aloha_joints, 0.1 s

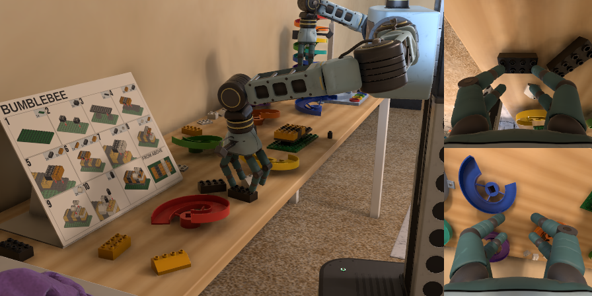R joints 129 105 -109 132 -85 109 119, 308 -393 189, 2 1 -100, 0 100 1, 40, tips 18 -28 131, 19 28 131, -19 27 131, -19 -27 131. L joints 78 84 -92 99 -83 79 -15, 400 417 38, -9 -16 -98, 88 -47 0, 41, tips 18 29 131, 19 -28 131, -19 -29 131, -19 28 131. Torso joints 571. Base. Camera 231 1601 492, 18 -94 -30, -98 -19 0
[1.362, 1.459, -1.601, 1.724, -1.444, 1.385, -0.254, 0.36, 0.018, 0.029, 0.131, 0.019, -0.028, 0.131, -0.019, -0.029, 0.131, -0.019, 0.028, 0.131, 2.243, 1.839, -1.906, 2.296, -1.485, 1.899, 2.073, 0.35, 0.018, -0.028, 0.131, 0.019, 0.028, 0.131, -0.019, 0.027, 0.131, -0.019, -0.027, 0.131, 0.571, 0.000, 0.000, 0.000]

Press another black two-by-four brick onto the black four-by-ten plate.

[1.361, 1.459, -1.602, 1.723, -1.444, 1.384, -0.255, 0.21, 0.018, 0.024, 0.131, 0.019, -0.023, 0.131, -0.019, -0.024, 0.131, -0.019, 0.022, 0.131, 2.243, 1.838, -1.906, 2.295, -1.485, 1.899, 2.074, 0.35, 0.018, -0.028, 0.131, 0.019, 0.028, 0.131, -0.019, 0.027, 0.131, -0.019, -0.027, 0.131, 0.571, 0.000, 0.000, 0.000]
